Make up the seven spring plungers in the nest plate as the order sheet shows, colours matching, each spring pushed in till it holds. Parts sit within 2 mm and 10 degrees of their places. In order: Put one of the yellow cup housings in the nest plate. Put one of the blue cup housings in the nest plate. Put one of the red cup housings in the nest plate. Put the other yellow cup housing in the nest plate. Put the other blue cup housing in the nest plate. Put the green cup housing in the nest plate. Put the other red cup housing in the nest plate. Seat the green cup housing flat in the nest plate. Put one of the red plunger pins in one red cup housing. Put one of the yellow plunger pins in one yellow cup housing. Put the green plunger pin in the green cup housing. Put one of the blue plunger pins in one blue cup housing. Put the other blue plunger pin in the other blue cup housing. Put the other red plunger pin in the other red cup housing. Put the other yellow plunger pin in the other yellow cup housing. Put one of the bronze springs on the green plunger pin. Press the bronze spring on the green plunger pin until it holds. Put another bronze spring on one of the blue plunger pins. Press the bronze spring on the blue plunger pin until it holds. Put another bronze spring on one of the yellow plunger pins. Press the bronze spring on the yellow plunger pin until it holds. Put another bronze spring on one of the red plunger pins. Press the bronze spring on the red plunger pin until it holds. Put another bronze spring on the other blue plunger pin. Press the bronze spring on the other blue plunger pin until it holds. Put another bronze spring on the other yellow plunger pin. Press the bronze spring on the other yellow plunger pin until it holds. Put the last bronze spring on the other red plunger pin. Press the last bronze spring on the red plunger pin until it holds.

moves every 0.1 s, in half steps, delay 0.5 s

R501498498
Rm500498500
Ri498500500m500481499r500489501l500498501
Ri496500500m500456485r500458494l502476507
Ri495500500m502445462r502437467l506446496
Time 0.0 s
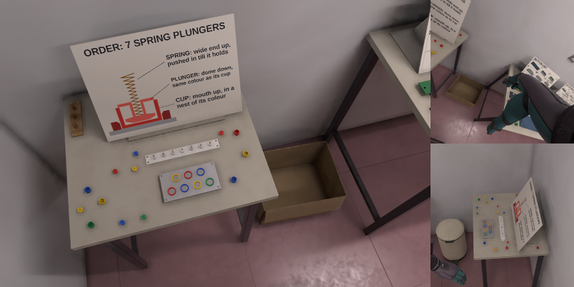C563 R611650324500600500491500600096t515488623i521606624m504606625r487607622l472604602e602525250

R501500498m502459456r503450448l507439468
Ri498500500m502483469l505462455
Rl501489465
Rm500499494l500500486
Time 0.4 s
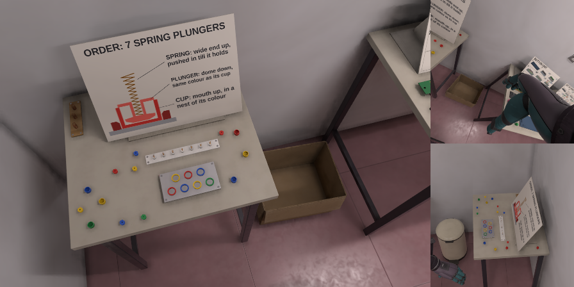C563 R611650324500600500491500600096t515488623i520606624m504594625r487599622l472602603e602525250

Rt500501500i500499500m500500496r500500495l500501494
Rt500512501i500489501
R499498496t500514501i500488501
Rt500513499i500485495
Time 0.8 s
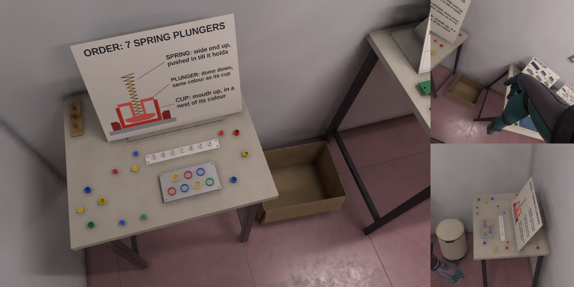C563 R611650324500600500491500600071t515488623i516605624m506544579r490540572l479537570e602525250

Rt500511493i500486487
R500500498t500513485i500487484
Rt501511485i501490488
Rt501511489i501490495
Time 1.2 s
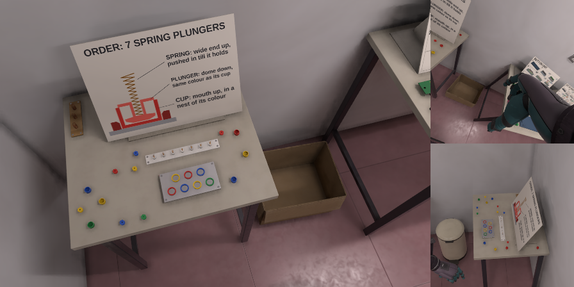C563 R611650324500600500491500600061t515495624i516598625m506544575r490540567l478539560e602525250

Rt500506496i500498498
R501498498t500510497i501493498m500500498r500501498l500500498
Rt500504499i500497500m500500499r500501500l501500500
hold
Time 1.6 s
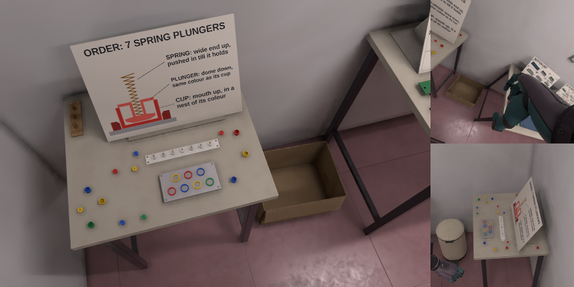C563 R611650324500600500491500600033t516513614i516579611m506544575r490540566l478539560e602525250

R492498500502494500500t501499500i500500501m500500501r500500501l500500501
R467496510504478499500i500499500
R433494519506454499500t501507498i502491497m500500498r500500498l500500498
R390494523507426496500t500500501i500499500m500500501r500499500l500500499e482510521
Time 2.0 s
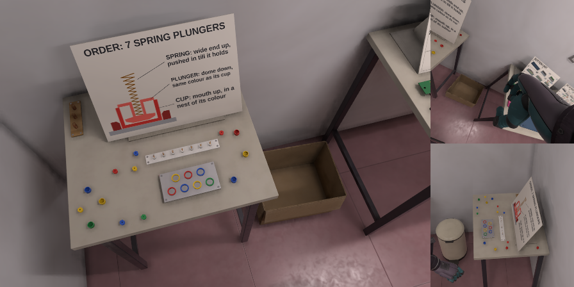C563 R611650324500600500491500600019t516523606i517571607m506544574r490540565l478539559e602525250

R350494518509398496500t500500501i500502501m500500501e474514527
R321498499507376496500r500500501l500500501e464518531
R306502472505362497500t500499500e461520534
R310504440501354498500e459522535
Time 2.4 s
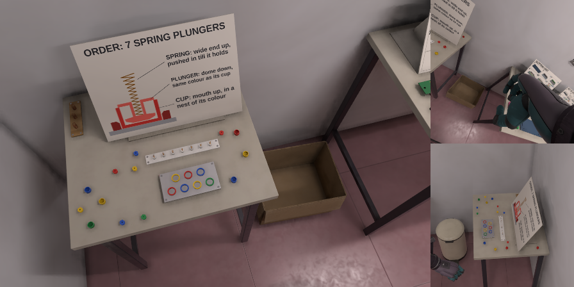C563 R608649325500600501485499599018t517524606i517569608m506544574r490540566l479539560e602525250

R329508414500354498500e457524533
R360510399495360497500
R394510396491374496500
R428508409491394496500
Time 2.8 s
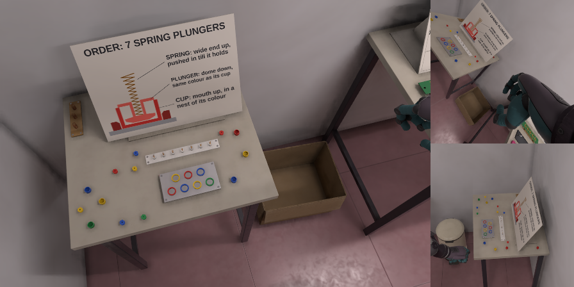C563 R584649328501600506435496576016t517525607i517569608m506544574r490540566l478539559e598527254

R455506427491418496500
R477502450493446498500
R489502472496470499500
hold
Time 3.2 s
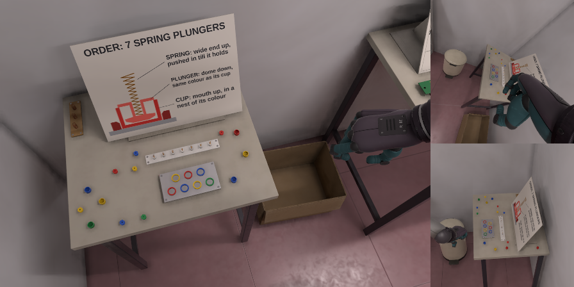C563 R557650315499600506400499506017t517524606i517569608m506544575r490540566l478539560e592530258

R501498496
hold
hold
hold
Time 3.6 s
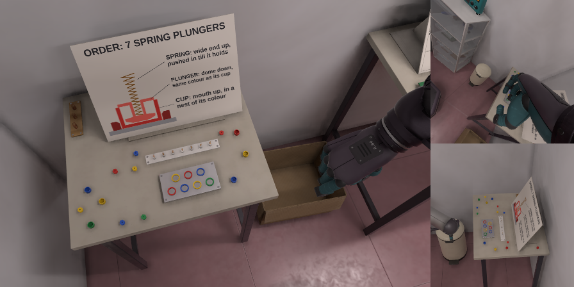C563 R549651304500600501407500463017t517524606i517569608m506544575r490540566l478539560e587533261

hold
R503498497
R505498497
hold
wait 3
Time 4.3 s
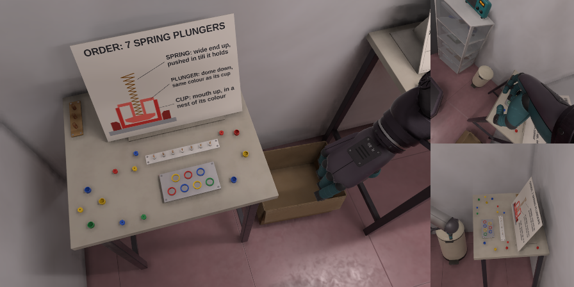C563 R549651303500600500408500460017t517524606i517569608m506544575r490540566l478539560e586533261

B502502500
B509507500
B519514500
B528521500
B537527499
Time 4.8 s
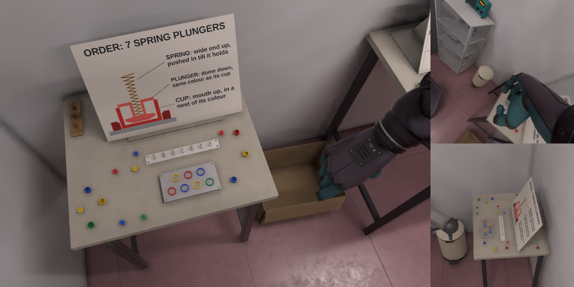C563 R549651303500600500408500460017t517524606i517569608m506544575r490540566l478539560e586533261

B543532499
B548536500
B550538500
B551539499
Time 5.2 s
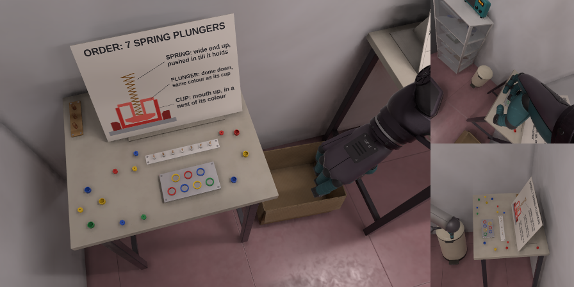C563 R546651306500600500408500460017t517524606i517569608m506544575r490540566l478539560e583533265

B550538499
B548535500
B543531500
B536527499
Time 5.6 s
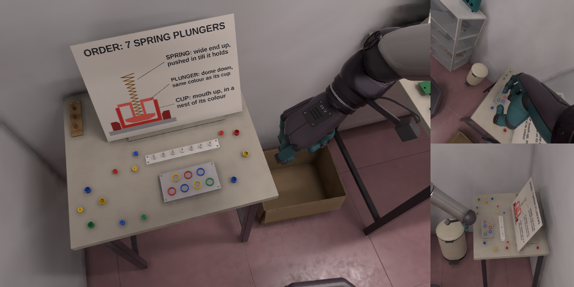C563 R531651323500600500408500460017t517524606i517569608m506544575r490540566l478539560e568533282

B528521499
B519514500
B509507500
hold
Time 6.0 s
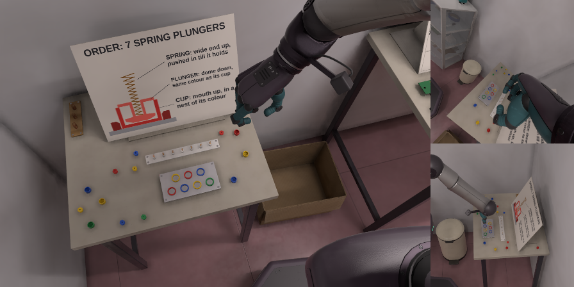C563 R513651344500600500408500460017t517524606i517569608m506544575r490540566l478539560e550533302

hold
hold
hold
hold
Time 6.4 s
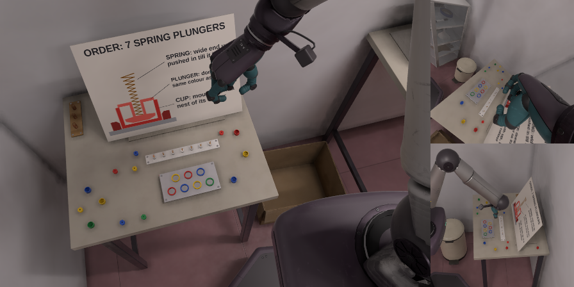C563 R502651356500600500408500460017t517524606i517569608m506544575r490540566l478539560e540533314

hold
hold
hold
R501502498
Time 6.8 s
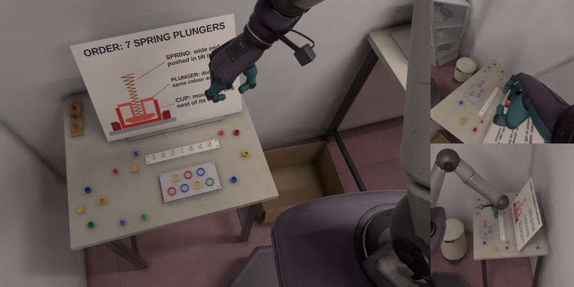C563 R502651356500600500408500460017t517524606i517569608m506544575r490540566l478539560e539533315

R502510500e500512500
R502524500e500526500
R504536499e500540500
R503550497e499550502
R503560497e498556507
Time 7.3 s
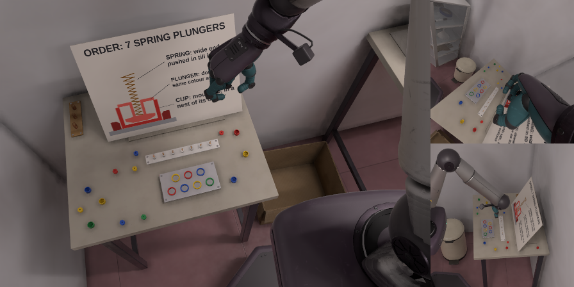C563 R502651357500600500408500460017t517524606i517569608m506544575r490540566l478539560e539533315

R501564498e498558507
R501560498e499558504
R501556498e498558500
R501556498e498558500
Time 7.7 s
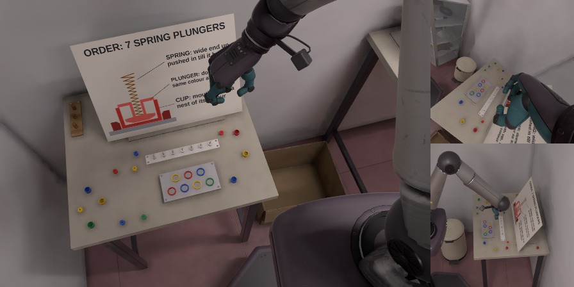C563 R502656357500600500408500460017t517524606i517569608m506544575r490540566l478539560e539537315

R501554498e500558500
R502556500e500558500
R504556499e500558500
R504556499e500558502
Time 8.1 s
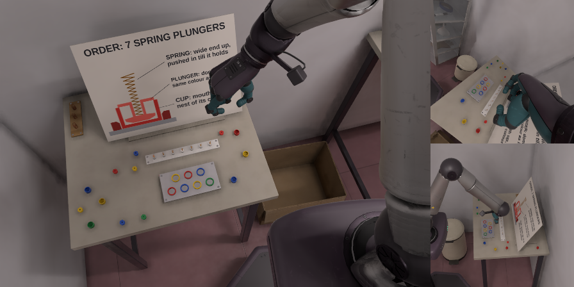C563 R502666357500600500408500460017t517524606i517569608m506544575r490540566l478539560e538546316

R501554498e500556500
R501554498e500556500
R501554498e500556500
R501552498e500556500
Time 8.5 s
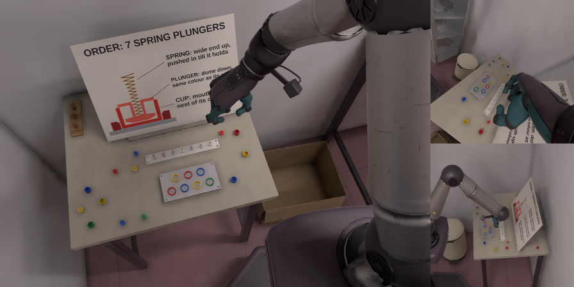C563 R502675357500600500408500460017t517524606i517569608m506544575r490540566l478539560e538555316

R501554498e500556500
R502554500e500556500
R502556500e498558500
R502554500e500558500
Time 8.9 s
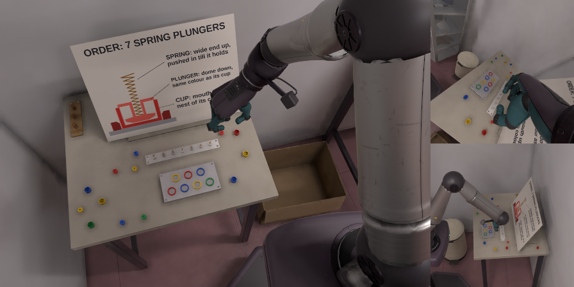C563 R502684357500600500408500460017t517524606i517569608m506544575r490540566l478539560e538564316

R503552497e501556498
R503544497e502552493
R503534497e502542493
R501520498e501528496
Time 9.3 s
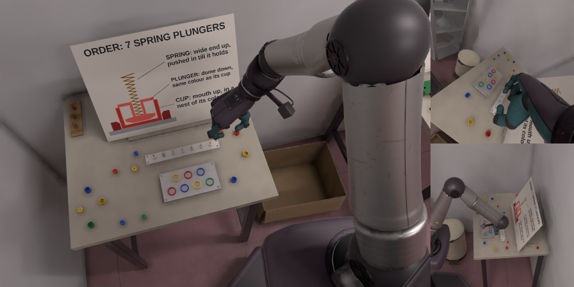C563 R502693357500600500408500460017t517524606i517569608m506544575r490540566l478539560e539573316

hold
hold
hold
hold
